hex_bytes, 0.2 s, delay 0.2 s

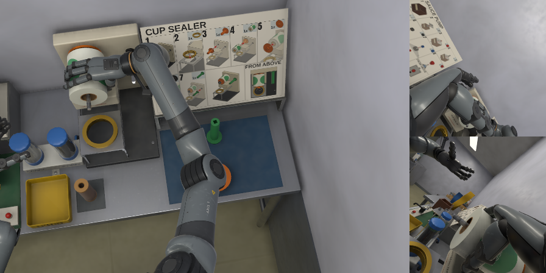R -325 1175 610, -60 80 -3, -79 -59 -13, 96, tips 17 -12 122, 29 109 122, 6 104 125, -18 105 122. L -451 1025 392, 73 -16 66, 66 -9 -75, 96, tips 17 13 122, 29 -106 123, 6 -107 125, -18 -107 121. Base. Camera 2228, 1 93 36, 100 -1 0

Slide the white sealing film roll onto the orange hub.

7F48037FD800800800195800800800800800800800800800800800800800800800800800800000800800800800800800800800800800800800800800800
